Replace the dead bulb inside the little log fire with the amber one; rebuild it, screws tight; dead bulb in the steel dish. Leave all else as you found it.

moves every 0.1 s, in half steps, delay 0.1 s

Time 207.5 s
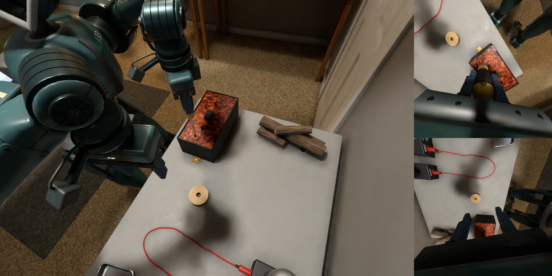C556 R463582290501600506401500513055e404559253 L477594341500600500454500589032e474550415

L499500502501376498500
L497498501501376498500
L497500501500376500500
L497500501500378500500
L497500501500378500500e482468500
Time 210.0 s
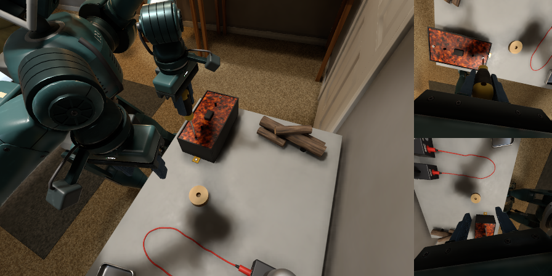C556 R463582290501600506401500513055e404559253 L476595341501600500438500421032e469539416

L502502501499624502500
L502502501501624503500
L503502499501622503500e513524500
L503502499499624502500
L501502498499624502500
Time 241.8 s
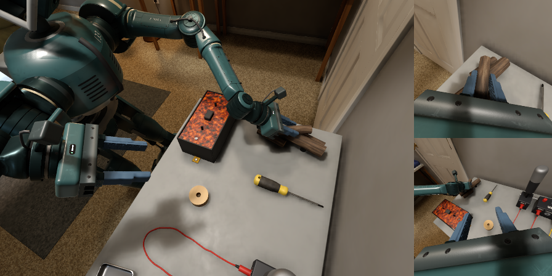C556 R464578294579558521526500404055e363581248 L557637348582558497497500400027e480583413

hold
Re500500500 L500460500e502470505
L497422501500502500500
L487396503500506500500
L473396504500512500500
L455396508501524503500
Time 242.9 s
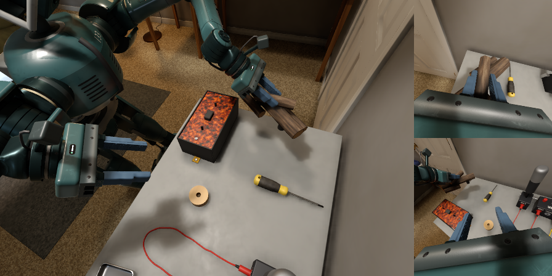C556 R464578294579557521526500404055e363581248 L530604352565564458445501417027e480559446

L389502519500564504500e479502597
L386502520498566504500e473500592
L383498525496566500500e468508592
L382494527492564498500e465512585
L391496527489556494500e465516576
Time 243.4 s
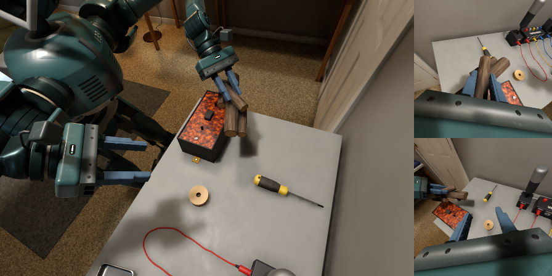C556 R464578294579557521526500404055e363581248 L503604358534562430410499456027e473561470

L404504525489550494500
L437522517492532498500
L472534506496514500500
L493526501
L497512501500502500500
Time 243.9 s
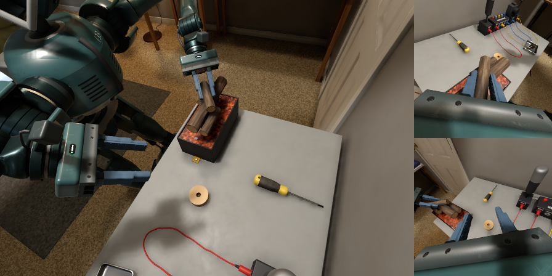C556 R464578294579558521526500404055e363581248 L489609361518557420402500479027e469566479

hold
L502500501
hold
hold
hold
L498502499500498500500
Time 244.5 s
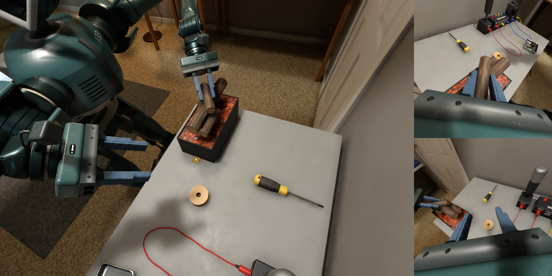C556 R464578294579558521526500404055e363581248 L489609361517558420402500479027e469566479

L497506496500496500500
L497508496500496500500
L498508499
L500510500
L500510500
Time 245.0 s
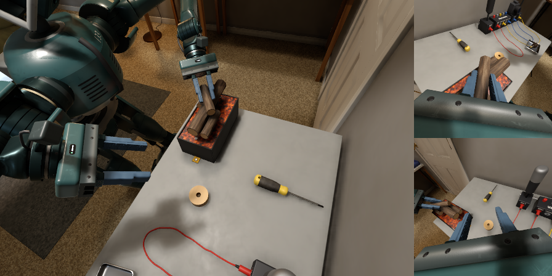C556 R464578294579558521526500404055e363581248 L489611361519558421403500477027e470567478

L500510500
L502510501500498500500
L502510501
L502510501
L500510500e501500498
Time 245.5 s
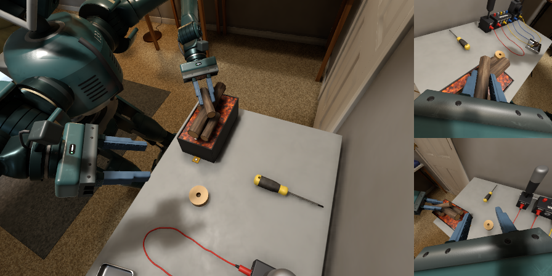C556 R464578294579557521526500404055e363581248 L489614361519558421403500476027e470569478

L500510500
L500508500
L500500500
hold
hold
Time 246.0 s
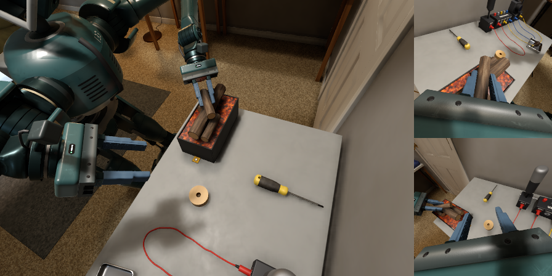C556 R464578294579558521526500404055e363581248 L489615361519558421403500476027e470569478

hold
hold
hold
L502500501500500500528
hold
hold
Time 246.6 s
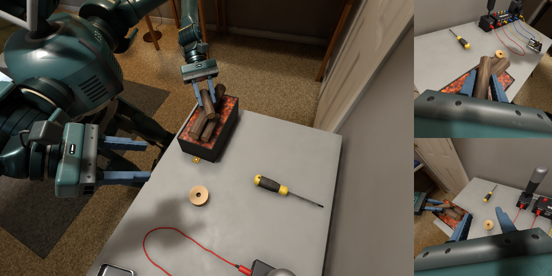C556 R464578294579557521526500404055e363581248 L489615361519557421403500476046e470569478

hold
hold
hold
L499492502
L497466510
L494438520
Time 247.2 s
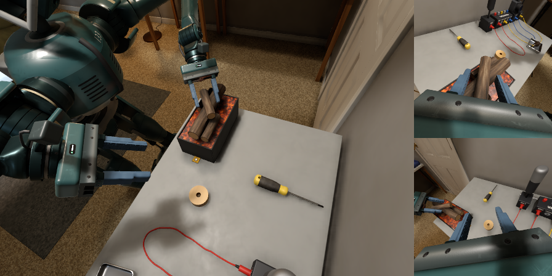C556 R464578294579558521526500404055e363581248 L489612362519557421403500476055e469568479

L492424529
L491420536
L491416543
L488410550e455486544
L488410554e454488541
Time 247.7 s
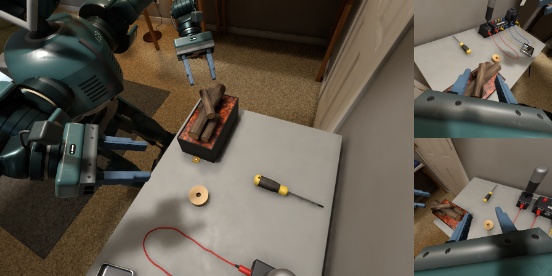C556 R464578294579557521526500404055e363581248 L486590372520557421403500476055e459562489

L489420548e459492535
L494452529
hold
L500500500
hold
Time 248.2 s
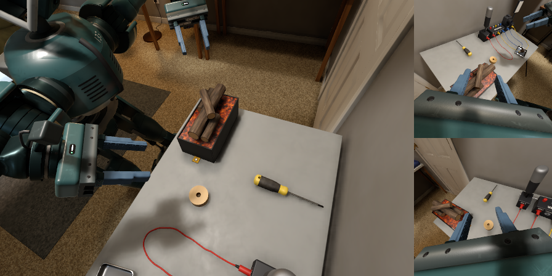C556 R464578294579558521526500404055e363581248 L484579379519558421403500476055e454561494

hold
hold
hold
hold
hold
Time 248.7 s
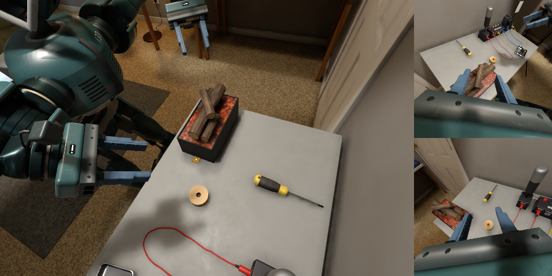C556 R464578294579557521526500404055e363581248 L484579379519558421403500476055e454561494

hold
hold
hold
hold
hold
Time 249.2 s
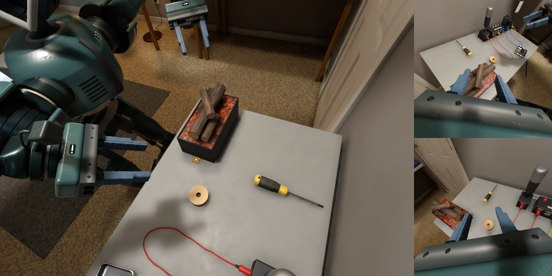C556 R464578294579557521526500404055e363581248 L484579379519558421403500476055e454561494

done
